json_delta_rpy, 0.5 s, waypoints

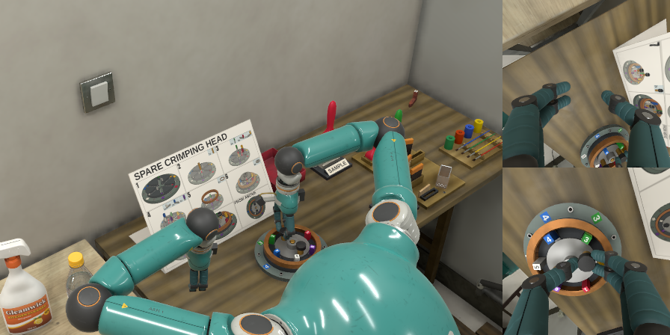R 385 -208 868, 0 0 -100, 84 -55 0, 16, tips 0 -18 145, 12 15 146, -12 15 146. L 424 81 898, 27 -12 -95, 75 -59 29, 45, tips 0 31 145, 12 -31 146, -12 -31 146. Base. Camera -466 862 2172, 53 -58 -63, -73 -69 2

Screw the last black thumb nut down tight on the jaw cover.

{"right": {"position": {"x": 0.1, "y": 0.1, "z": 1.0}, "rotation": {"roll": 0.0, "pitch": -0.1, "yaw": -56.4}, "grip": 0.01, "thumb": {"thumb_x": 0.0, "thumb_y": 29.1, "thumb_z": -15.6}, "index": {"index_x": 0.0, "index_y": -20.9, "index_z": -9.6}, "middle": {"middle_x": 0.0, "middle_y": -23.0, "middle_z": -10.7}}, "left": {"position": {"x": 0.1, "y": 0.0, "z": -0.1}, "thumb": {"thumb_x": 0.0, "thumb_y": 0.1, "thumb_z": 0.0}, "index": {"index_x": 0.0, "index_y": -0.8, "index_z": -0.3}, "middle": {"middle_x": 0.0, "middle_y": -0.2, "middle_z": 0.0}}}
